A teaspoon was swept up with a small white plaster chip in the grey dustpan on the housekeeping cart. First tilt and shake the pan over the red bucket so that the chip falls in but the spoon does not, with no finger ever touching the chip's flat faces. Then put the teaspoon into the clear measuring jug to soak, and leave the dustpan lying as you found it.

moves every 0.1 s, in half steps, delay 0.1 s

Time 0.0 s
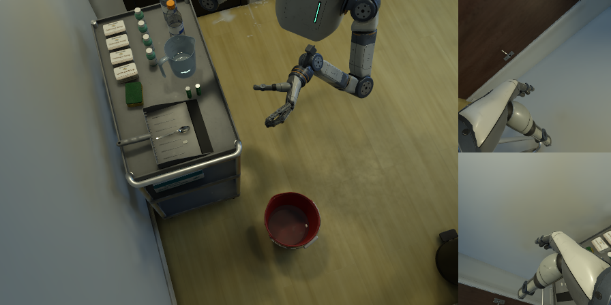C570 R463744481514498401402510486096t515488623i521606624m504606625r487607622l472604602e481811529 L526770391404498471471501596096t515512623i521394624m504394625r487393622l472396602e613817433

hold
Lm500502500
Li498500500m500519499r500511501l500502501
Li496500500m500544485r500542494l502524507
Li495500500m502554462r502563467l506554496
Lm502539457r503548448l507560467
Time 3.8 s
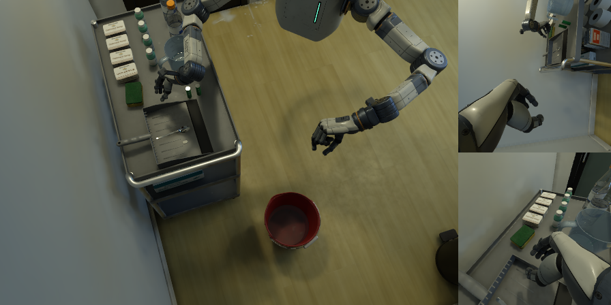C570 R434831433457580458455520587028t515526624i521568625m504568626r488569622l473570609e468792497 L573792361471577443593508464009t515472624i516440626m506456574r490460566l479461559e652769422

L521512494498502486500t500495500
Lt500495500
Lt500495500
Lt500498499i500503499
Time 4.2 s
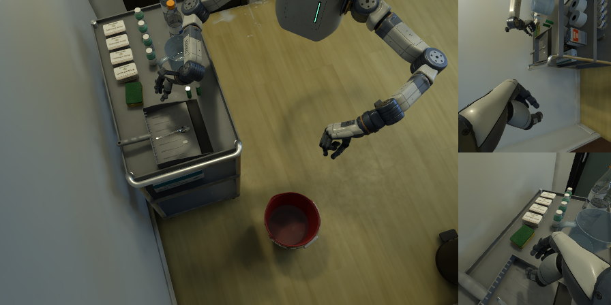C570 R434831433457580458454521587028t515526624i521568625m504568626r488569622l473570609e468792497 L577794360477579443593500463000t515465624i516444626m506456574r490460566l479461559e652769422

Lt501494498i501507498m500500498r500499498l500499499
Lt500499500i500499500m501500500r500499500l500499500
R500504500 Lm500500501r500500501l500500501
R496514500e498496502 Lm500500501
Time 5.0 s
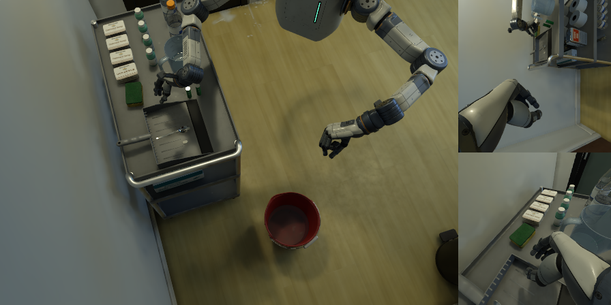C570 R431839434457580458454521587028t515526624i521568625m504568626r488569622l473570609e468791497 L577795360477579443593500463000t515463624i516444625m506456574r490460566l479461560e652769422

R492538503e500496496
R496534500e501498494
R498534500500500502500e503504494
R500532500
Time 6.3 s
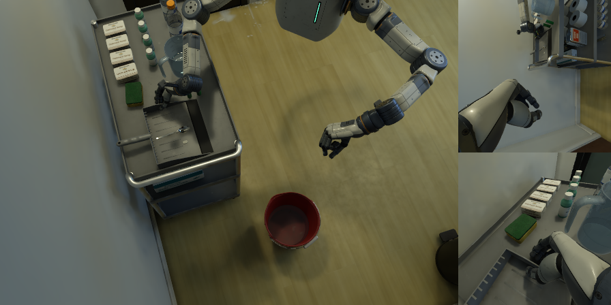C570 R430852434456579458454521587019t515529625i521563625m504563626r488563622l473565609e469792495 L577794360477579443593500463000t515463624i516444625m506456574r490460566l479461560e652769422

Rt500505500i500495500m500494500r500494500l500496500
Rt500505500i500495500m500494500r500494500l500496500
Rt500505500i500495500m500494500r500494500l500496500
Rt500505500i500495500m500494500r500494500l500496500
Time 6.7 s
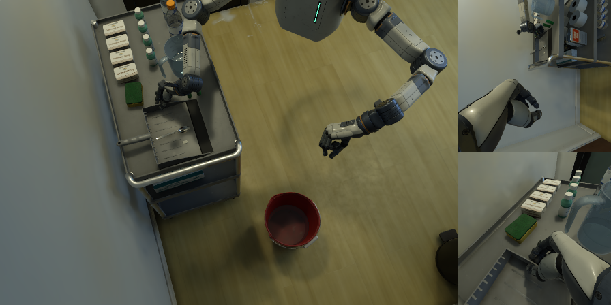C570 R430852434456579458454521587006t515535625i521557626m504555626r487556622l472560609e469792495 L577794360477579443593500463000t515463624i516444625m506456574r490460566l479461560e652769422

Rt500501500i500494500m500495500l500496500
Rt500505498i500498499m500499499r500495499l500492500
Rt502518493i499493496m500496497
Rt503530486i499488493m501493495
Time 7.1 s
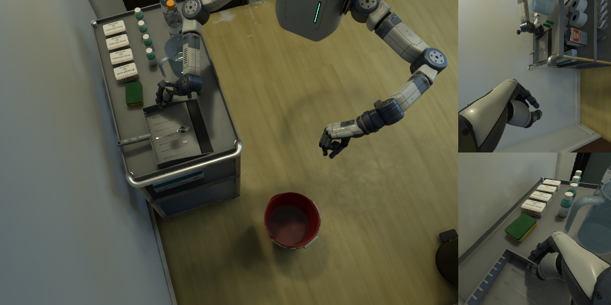C570 R430852434456580458454521587000t515537624i521552625m504552625r487550622l472552609e469792495 L577794360477579443593500463000t515463624i516444625m506456574r490460566l479461560e652769422

Rt504533483i499485492m501491495r501495498
Ri499485493r501494497
hold
hold
hold
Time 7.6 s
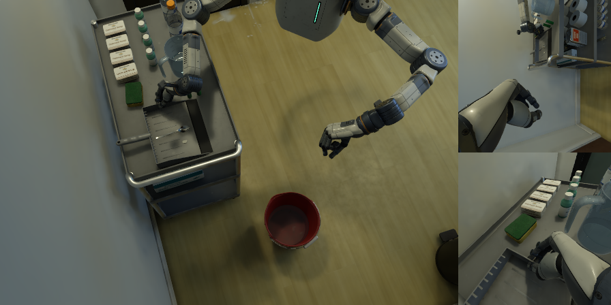C570 R430852434456580458454520587000t516539624i523551624m505552625r487550621l472551609e469792495 L577794360477579443593500463000t515463624i516444625m506456574r490460566l479461560e652769422

hold
hold
R500496498
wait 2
R500498500498500498500
R500490500496500496500
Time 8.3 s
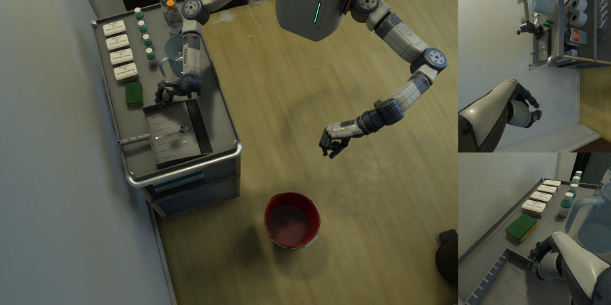C570 R430852434456580458454520587000t516539624i523551624m505552625r487550621l472551609e469792495 L577794360477579443593500463000t515463624i516444625m506456574r490460566l479461560e652769422

R500482502492500497500
R500472502489500495500t504532484r502493497
R502466502489500495500
R504454502493500495500
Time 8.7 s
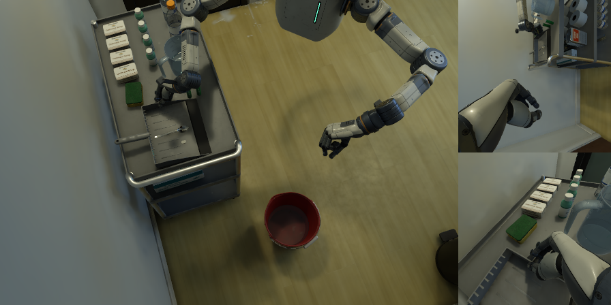C570 R430848434459579454455526585000t516538624i523551624m505552625r487551622l472551609e466789499 L577794360477579443593500463000t515463624i516444625m506456574r490460566l479461560e652769422

R506444501495500494500
R508432501498500496500
R510426501500500496500
R512430499500500496500
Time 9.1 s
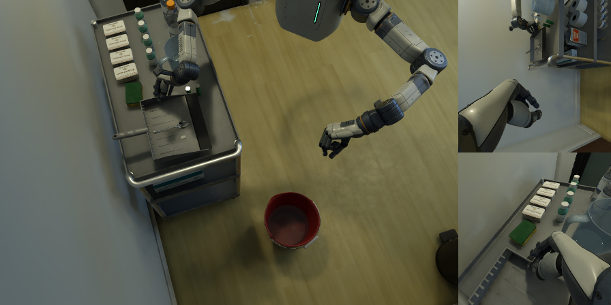C570 R431835434461579453455528585000t516538624i523551624m505552625r488551622l472551609e464784501 L577794360477579443593500463000t515463624i516444625m506456574r490460566l479461560e652769422

R510436499498500496500
R506452499498500496500e492472499
R504466500e494476499
R502482500e496486500
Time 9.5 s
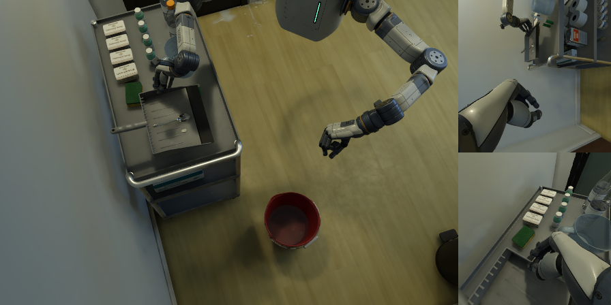C570 R433822434463580453456529585000t516538624i523551624m505552625r488551622l472551609e462779501 L577794360477579443593500463000t515463624i516444625m506456574r490460566l479461560e652769422

hold
R500500500498500498500i497487494r501492495
hold
R502498500
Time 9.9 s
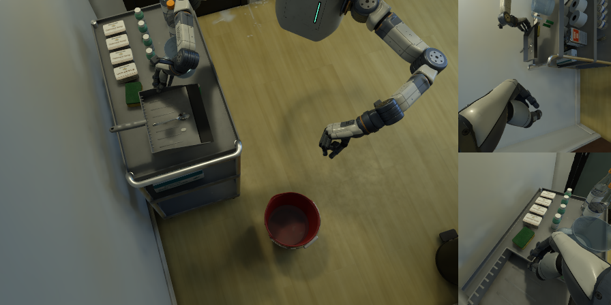C570 R433821434463580453456529585000t516538624i524551624m505552625r487550621l472551609e462778501 L577794360477579443593500463000t515463624i516444625m506456574r490460566l479461560e652769422

R511496493498498498500
R522496483496494498500
R535494472496490498500e502492484
R546494465498486498500e505490473
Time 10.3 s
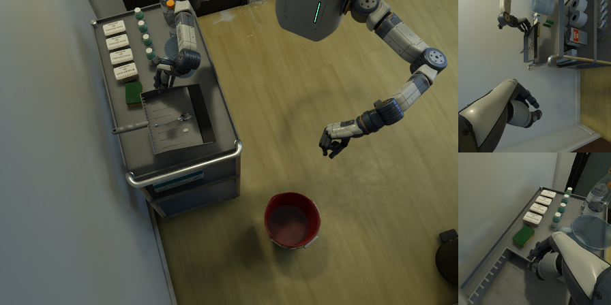C570 R437821432465580452454530584000t516538624i524551624m505552625r487550621l472551609e463778498 L577794360477579443593500463000t515463624i516444625m506456574r490460566l479461560e652769422

R561494455498482498500e508492467
R573494448498480498500e511488458
R578492443496478498500t505533483i496486493e517492452
R582494440496476498500e519488452
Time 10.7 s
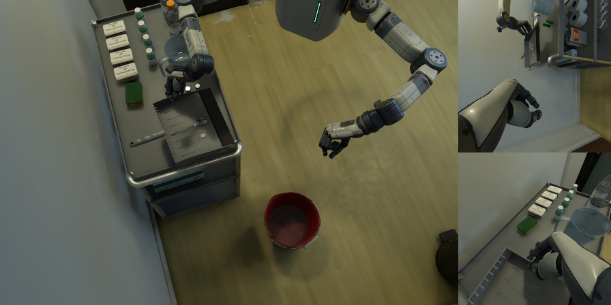C570 R451820421472580448443530577000t516538624i524551624m505552625r487550621l472551609e465776490 L577794360477579443593500463000t515463624i516444625m506456574r490460566l479461560e652769422

R584496442498476496500e524486445
R582496442498478496500i493486492e528492447
R584498442498478498500e534500446
R586500442498478498500i495486493e538500445
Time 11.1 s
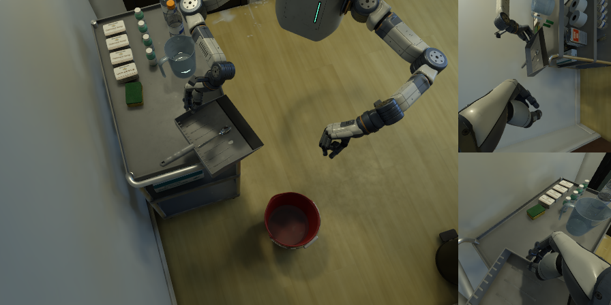C570 R470819408482580443431531565000t516538624i521551624m505552625r487550621l472551609e472774477 L577794360477579443593500463000t515463624i516444625m506456574r490460566l479461560e652769422

R584500444498478496500i500489495e541502449
R586500444498478496500
R588502446496478498500t503533483i496487494
R586504446496478498500i499488495
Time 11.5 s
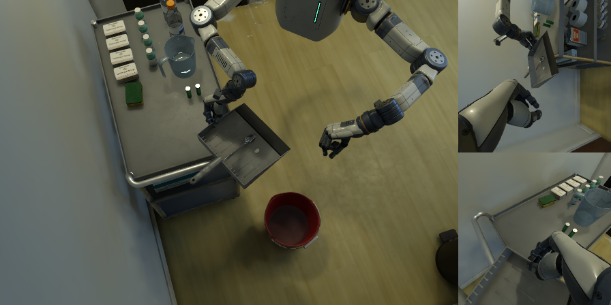C570 R489820395492580441421531553000t517538624i520551624m505552625r487549620l472551609e482774466 L577794360477579443593500463000t515463624i516444625m506456574r490460566l479461560e652769422

R585504448498480498500i502490496
R588506446498480498500 L498502502
R589508448498480498500i500488495 L492512503
R587508450498480496500 L482524504502502500500
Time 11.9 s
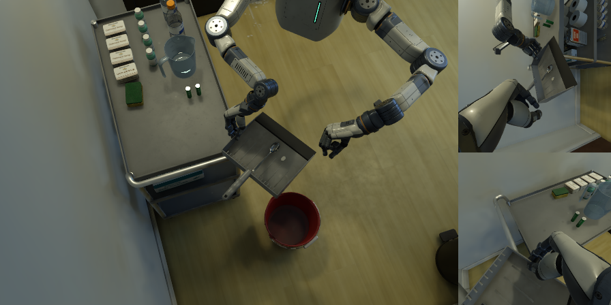C570 R508821383501580440414531540000t517538624i521551624m505552625r488549620l472551609e496774456 L576795360477579443593500463000t515463624i516444625m506456574r490460566l479461560e652769422

R585508452498480496500 L470542505502506500500
R579508455498482498500 L462558504502506498500
R570508460500484498500t502533483i501489495 L464570506502504498500
R555506468500488498500 L472568505
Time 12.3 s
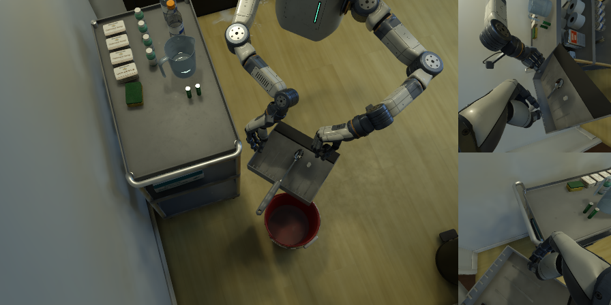C570 R527824373510580441409532528000t517538624i518551624m505552625r488548620l472551609e513774451 L569805361476580445591500460000t515463624i516444625m506456574r490460566l479461560e648774420

R542502477498490498500 L482556504
R530502484498492498500 L488538501
R513500492 L494518501
R504500498 L498506502
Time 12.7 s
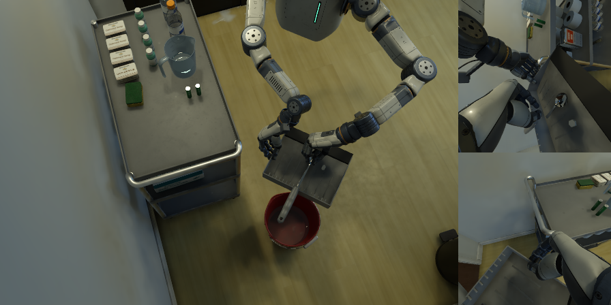C570 R535825368514580442407531521000t516538624i519551624m505552625r488549620l472551609e520774449 L566816362476580445591500459000t515463624i516444625m506456574r490460566l479461560e647777419

hold
R500498500500500496500t501533483m500491495
hold
hold
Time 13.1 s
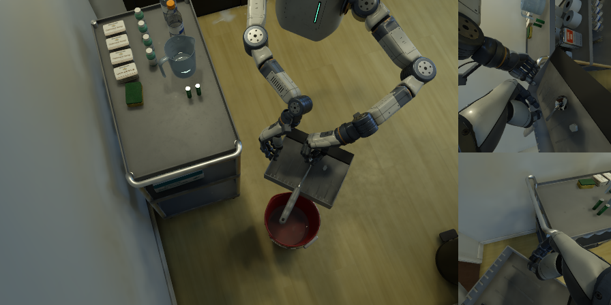C570 R535825368514580442408532521000t516538624i519551624m504552625r487549620l472551609e520774449 L566816362476580445591500459000t515463624i516444625m506456574r490460566l479461560e647777420

R500502500 L500504500
R500510500e502514500 L500510500e502510498
R500520500e500524500 L500520500e502520498
R500526502e498530500 L500526500e502530498
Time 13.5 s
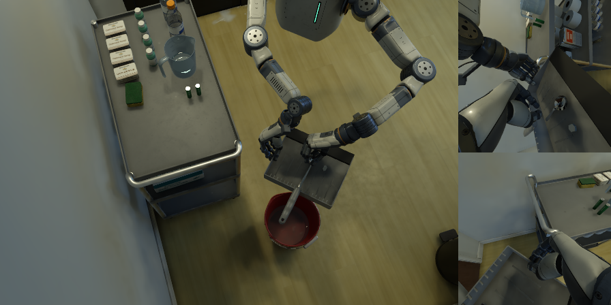C570 R535826368514580442408532522000t516538624i519552624m504552625r487549620l472551609e521776449 L566818362476580445591500459000t515463624i516444625m506456574r490460566l479461560e647779420

R500530500e498532500 L500532500e502534500
R500540500e500536500 L500542500e500536500
R500540500e502536500 L500540500e502534498
R500534500e500534500 L500536500e502534498
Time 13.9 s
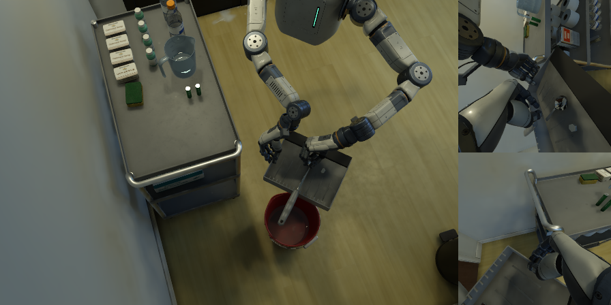C570 R535834368514580442408532522000t516538624i519552624m504552625r487549620l472551609e521784450 L566826362476580445591500459000t515463624i516444625m506456574r490460566l479461560e647786420

R500530500t500532483i501488495r501495498e498532500 L500530500e502532498
R500528500e498530498 L500528500e502530500
R500528500e498530498 L500530502e502530500
R500528500e498530500 L500532502e502530498
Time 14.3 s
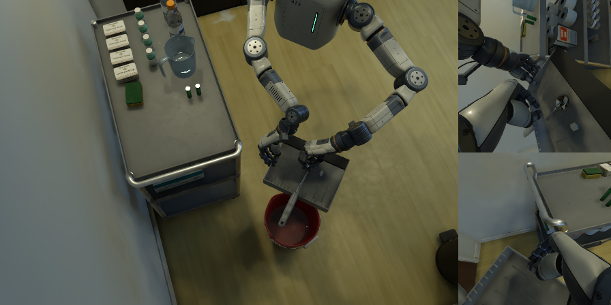C570 R535842368514580442408532522000t515538624i520551624m504552625r487549621l472551609e521791450 L566833362476580445591500459000t515463624i516444625m506456574r490460566l479461560e647793420

R500528502i499489495r502493497e498530498 L500530500e502530498
R500528500e498528498 L500528500e500530498
R500530500e500530500 L500530500e502532498
R500530500e500530500 L500530500e502532498
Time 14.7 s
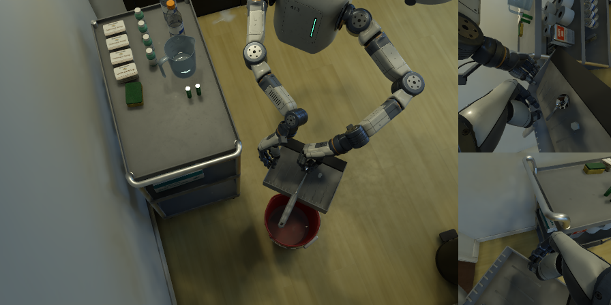C570 R535848368514580442408532522000t515538624i520552624m504552625r488549621l472551609e521798450 L566840362476580445591500459000t515463624i516444625m506456574r490460566l479461560e647800420

R500524500e498528498 L500526500e502528500
R500522500e498528498 L500526500e502528498
R500530500e498530498 L500530500e502530500
R500532500e498532500 L502532500e502532498
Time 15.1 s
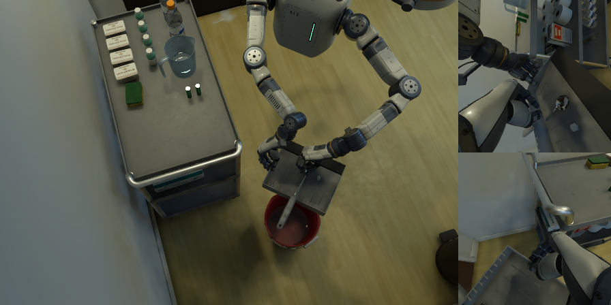C570 R535855368514580442408532522000t515538624i519552624m504552625r488549621l472551609e521804450 L566846362476580445591500459000t515463624i516444625m506456574r490460566l479461560e647806420

R500530500e498532500 L500532500e502532500
R500526502e498528498 L500528502e502530498
R500526500e498528498 L500528502e502528500
R500526500e498528498 L500528500e502528500
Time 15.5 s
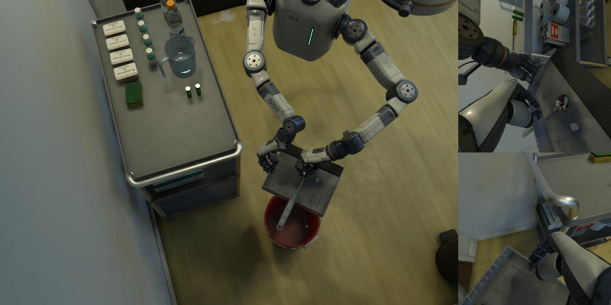C570 R535861368514580442408532522000t515538624i519552624m504552625r488549621l472551609e521811450 L566853362476580445591500459000t515463624i516444625m506456574r490460566l479461560e647813420

R500528500e498530498 L500530500e500530498
R500528500e498530498 L500530500e500530498
R500530500e498532498 L500530500e500532498
R500528500e498530498 L500528500e502532498
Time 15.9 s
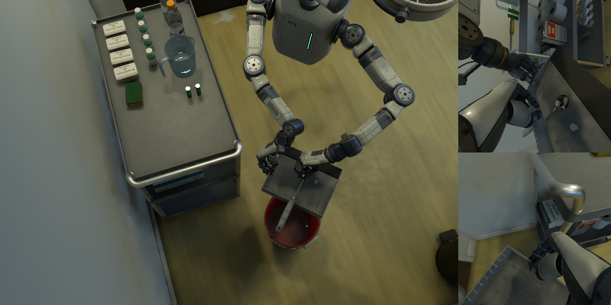C570 R535868368514580442408532522000t515538624i519552624m504552625r488549621l472551609e521817450 L566860362476580445591500459000t515463624i516444625m506456574r490460566l479461560e647820420

R500530500e498532500 L500532500e502534498
R500530500e498532500 L500532500e502534498
R500532502e498534498 L500534500e502534498
R500534500e498534500 L500534500e502536498
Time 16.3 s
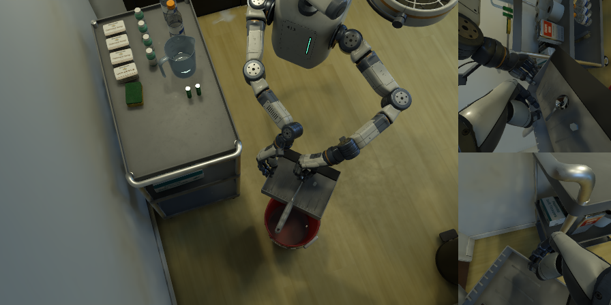C570 R535875368514580442408532522000t515538624i519552624m504552625r488549621l472551609e521825450 L566867362476580445591500459000t515463624i516444625m506456574r490460566l479461560e647827420

R500534500e498534500 L500534500e502534498
R500532500e498534500 L500534500e502534498
R500532500e498534500 L500534500e502534498
R500532500e498534500 L500534500e502534498
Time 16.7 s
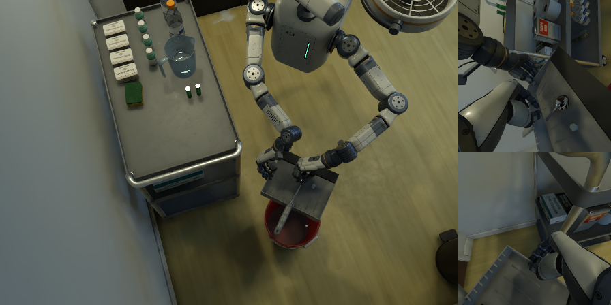C570 R535883368514580442408532522000t515538624i519552624m504552625r488549621l472551609e521832450 L566875362476580445591500459000t515463624i516444625m506456574r490460566l479461560e647834420

R500534500t499532484r501494497e498536500 L500534502e502536498
R500534500e498536500 L500534500e502536498
R500534500e498534500 L500534500e502536498
R500532500e498534500 L500534500e502536498
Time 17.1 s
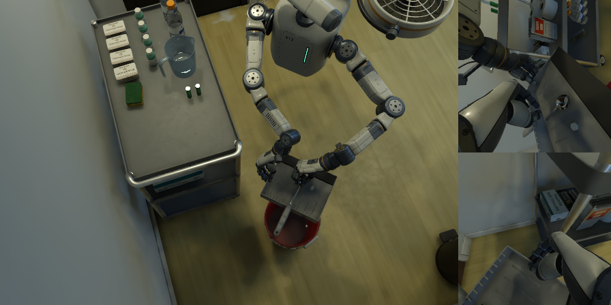C570 R535890368514580442408532522000t515538624i519552624m504552625r489549621l472551609e521840450 L566882362476580445591500459000t515463624i516444625m506456574r490460566l479461560e647842420

R500532500e498534500 L500534502e502536498
R500530502e498534498 L500532500e502534498
R500530500e498532500 L500532500e502534498
R500526500e498530498 L500528500e500532498
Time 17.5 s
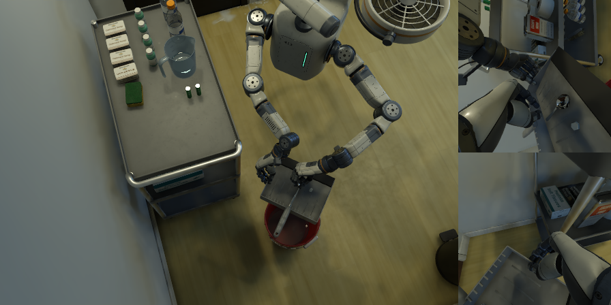C570 R535898368514580442408532522000t515538624i519552624m504552625r489549621l472551609e521847450 L566890362476580445591500459000t515463624i516444625m506456574r490460566l479461560e647850420

R500518500e496524498 L500518500e502526498
R500508500e496514498 L500508500e502514498
L500502500
hold
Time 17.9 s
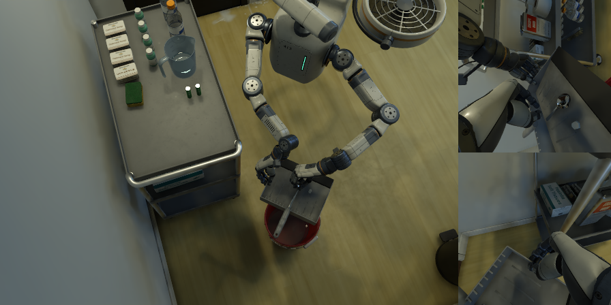C570 R535901368514580442408532522000t515538624i519552624m504552625r489549621l472551609e521851449 L566893362476580445591500459000t515463624i516444625m506456574r490460566l479461560e647853420

hold
hold
hold
R500502500 L500502500
R500506500e500506500 L500508500e502508498
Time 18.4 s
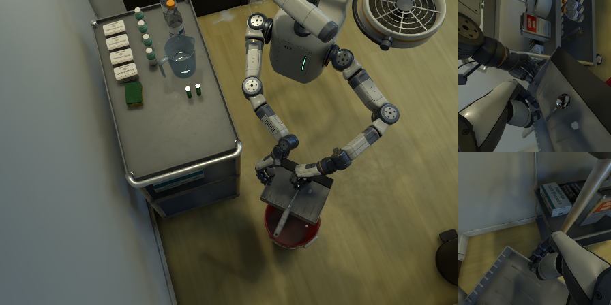C570 R535901368514580442408532522000t515538624i519552624m504552625r489550621l472551609e520851449 L566893362476580445591500459000t515463624i516444625m506456574r490460566l479461560e647853420

R500514500e500514500 L500516500e502516498
R500520500t500532484i501490496r500494496e500522500 L500522500e502524498
R500528500e500528500 L500528500e502530498
R500536500e500534500 L500536500e502534498
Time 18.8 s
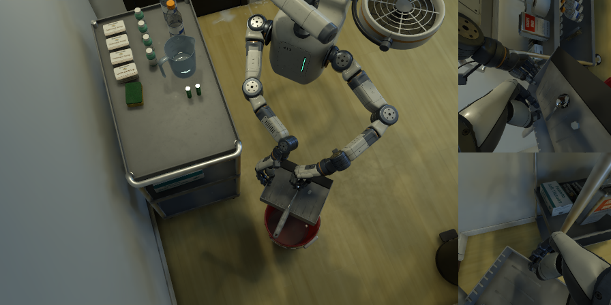C570 R535905368514580442408532522000t515538624i521552624m504552625r488550621l472551609e521855449 L566897362476580445591500459000t515463624i516444625m506456574r490460566l479461560e647858420

R500540500i499492497e500536500 L500542500e502536498
R500540502e500538500 L500542500e502536498
R502530500e498532500 L500530500e500530500
R500526500t501532484i499490496e498528498 L500526502e502528500
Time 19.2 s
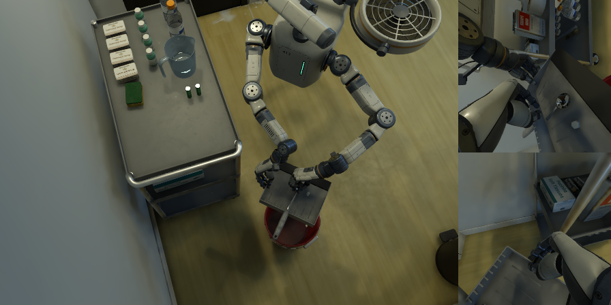C570 R535914368514580442408532522000t515538624i521552625m504552625r487550620l472551609e521863450 L566906362476580445591500459000t515463624i516444625m506456574r490460566l479461560e647865420

R500526500e498528498 L500528502e502530498
R500528500e498530498 L500532500e502532498
R500534500e498534500 L500536500e502536498
R500532500e498534500 L500532500e502534498
